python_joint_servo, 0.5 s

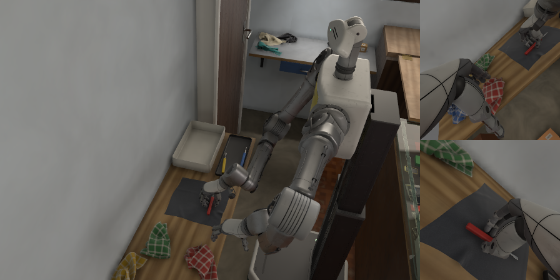R joints 29 -2 -78 74 -9 -74 84, 479 165 16, -1 0 -100, 99 10 -1, 21, tips 15 32 134, 25 70 135, 7 68 135, -11 69 131. L joints 46 98 -122 126 -49 -35 133, 321 417 159, 0 0 -100, -99 17 0, 104, tips 9 10 133, 25 -112 135, 6 -113 135, -11 -113 131. Torso joints 906. Base. Camera 178 1222 1371, 21 -72 -66, -96 -29 1
right.servo_j([0.512, -0.039, -1.365, 1.292, -0.164, -1.299, 1.461])
right.gripper.move(0.021)
right.move_thumb(0.015, 0.032, 0.134)
right.move_index(0.025, 0.070, 0.135)
right.move_middle(0.007, 0.068, 0.135)
right.move_ring(-0.011, 0.069, 0.131)
left.servo_j([0.804, 1.712, -2.135, 2.191, -0.859, -0.602, 2.318])
left.gripper.move(0.104)
left.move_thumb(0.009, 0.010, 0.133)
left.move_index(0.025, -0.112, 0.135)
left.move_middle(0.006, -0.113, 0.135)
left.move_ring(-0.011, -0.113, 0.131)
torso.move(0.906)
base.move(0.000, 0.000, 0.000)

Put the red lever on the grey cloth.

right.servo_j([0.523, -0.028, -1.374, 1.314, -0.150, -1.315, 1.468])
right.gripper.move(0.020)
right.move_thumb(0.015, 0.032, 0.135)
right.move_index(0.025, 0.069, 0.136)
right.move_ring(-0.011, 0.070, 0.131)
left.servo_j([0.806, 1.715, -2.135, 2.194, -0.857, -0.601, 2.315])
torso.move(0.905)
